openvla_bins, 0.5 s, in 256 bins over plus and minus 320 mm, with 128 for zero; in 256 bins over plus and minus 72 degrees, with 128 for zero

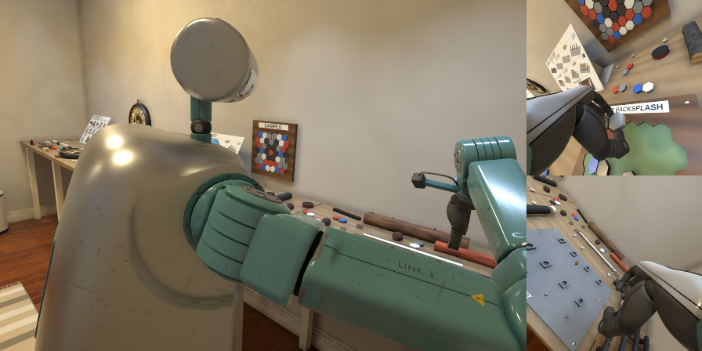R 385 138 624, -2 97 26, 56 -20 80, 23, tips 17 21 106, 16 73 107, 6 44 74. L -189 57 1370, -4 96 27, -3 27 -96, 16, tips 17 -25 107, 17 -67 108, 6 -45 63. Base. Camera 446, 5 -97 -22

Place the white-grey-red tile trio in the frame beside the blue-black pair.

128 128 128 128 128 128 62 128 128 128 128 128 128 128 128 128 86 132 119 131 63 113 1 128 128 128 128 128 128 128 128 128 128 128 128
